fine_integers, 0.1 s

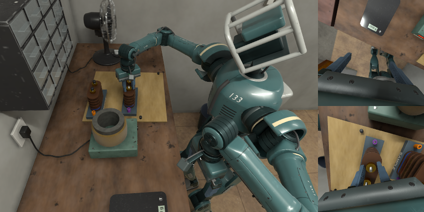R 430 -325 1044, 0 0 -100, 98 20 0, 34. L 329 248 1178, 0 -1 -100, 0 -100 1, 110. Base. Camera 562 462 1747, -25 -64 -72, -95 30 6
43000,-32476,104362,19778,24335,-14,3432,32891,24825,117810,31350,16,4,11000,0,0,0

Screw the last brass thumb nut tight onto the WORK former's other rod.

42980,-32441,104418,13343,28372,-74,3432,32896,24840,117837,31349,18,5,11000,8,-3,1
